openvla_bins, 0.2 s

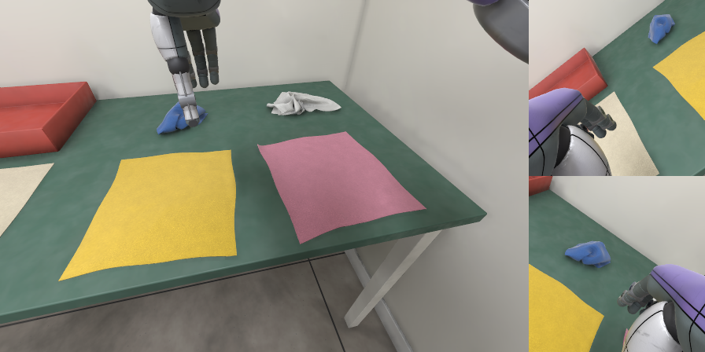R -93 -107 304, 0 74 67, -18 -66 73, 96, tips 15 -12 123, 21 106 124, 4 106 125, -13 107 122. L -434 69 144, 0 74 67, 17 66 -73, 96, tips 15 12 123, 21 -106 124, 4 -106 125, -13 -107 122. Base. Head -10 42. Camera 357, 0 -74 -67

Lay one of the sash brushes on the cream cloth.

128 128 128 128 128 128 255 128 128 128 128 128 128 128 128 128 128 128 128 128 128 128 128 128 128 255 128 128 128 128 128 128 128 128 128 128 128 128 128 148 128 128 128
